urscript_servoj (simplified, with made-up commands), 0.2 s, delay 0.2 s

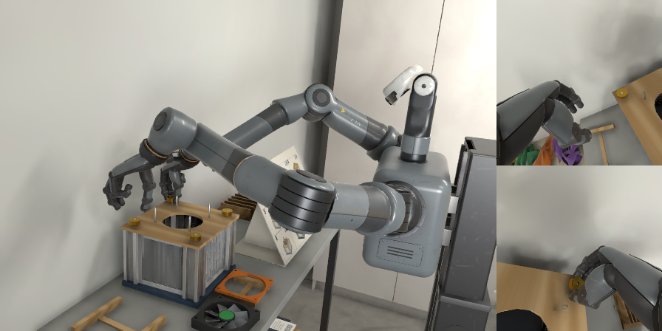R joints 125 16 -124 70 106 -62 100, 692 36 196, -1 0 -100, 87 -50 -1, 21, tips 17 26 124, 25 65 125, 6 61 124, -14 43 56. L joints 87 88 -74 106 79 -68 51, 639 322 284, 1 0 -100, -99 -13 0, 44, tips 17 -17 123, 26 -77 124, 6 -77 125, -13 -40 67. Torso joints 629. Base. Camera 61 1182 697, 32 -90 -29, -94 -35 6
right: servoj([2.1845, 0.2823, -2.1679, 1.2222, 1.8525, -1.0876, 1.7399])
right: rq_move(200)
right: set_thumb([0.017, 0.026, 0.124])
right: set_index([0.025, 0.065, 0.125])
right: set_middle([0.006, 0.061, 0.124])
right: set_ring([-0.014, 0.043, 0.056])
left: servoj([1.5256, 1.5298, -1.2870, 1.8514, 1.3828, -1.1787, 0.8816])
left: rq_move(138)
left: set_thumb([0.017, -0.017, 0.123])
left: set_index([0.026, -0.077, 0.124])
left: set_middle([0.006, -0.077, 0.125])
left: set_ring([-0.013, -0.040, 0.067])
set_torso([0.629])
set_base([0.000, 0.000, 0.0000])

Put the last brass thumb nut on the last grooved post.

right: servoj([2.0234, 0.0944, -2.0275, 0.8166, 1.8427, -1.4957, 1.9506])
right: rq_move(242)
right: set_thumb([0.020, 0.038, 0.121])
right: set_index([0.024, 0.056, 0.122])
right: set_middle([0.006, 0.055, 0.122])
right: set_ring([-0.013, 0.043, 0.057])
left: servoj([1.5253, 1.5299, -1.2868, 1.8490, 1.3848, -1.1779, 0.8790])
left: set_ring([-0.013, -0.040, 0.066])
set_base([0.000, 0.000, -0.0003])
